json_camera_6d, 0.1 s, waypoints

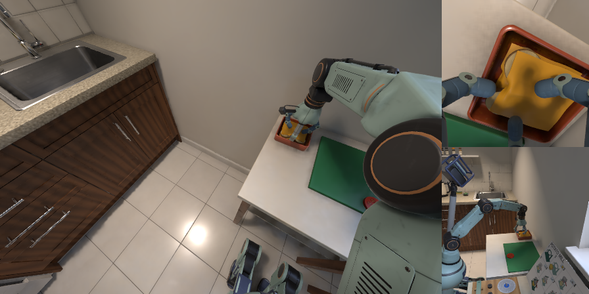R 308 -60 615, 0 57 82, 55 -69 48, 48, tips 0 -32 133, 27 16 133, -28 16 133. Base. Camera 514, 0 -57 -82
{"arm": {"position": [0.308, -0.060, 0.615], "rotation": [-0.835, -0.452, 0.315, 0.551, -0.685, 0.477], "gripper": 0.048, "thumb": [0.000, -0.032, 0.133], "index": [0.027, 0.016, 0.133], "middle": [-0.028, 0.016, 0.133]}, "base": [0.000, 0.000, 0.000]}

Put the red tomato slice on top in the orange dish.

{"arm": {"position": [0.320, -0.064, 0.578], "rotation": [-0.835, -0.454, 0.310, 0.550, -0.694, 0.464], "gripper": 0.048, "thumb": [0.000, -0.032, 0.133], "index": [0.028, 0.016, 0.133], "middle": [-0.027, 0.016, 0.133]}, "base": [0.000, 0.000, 0.000]}
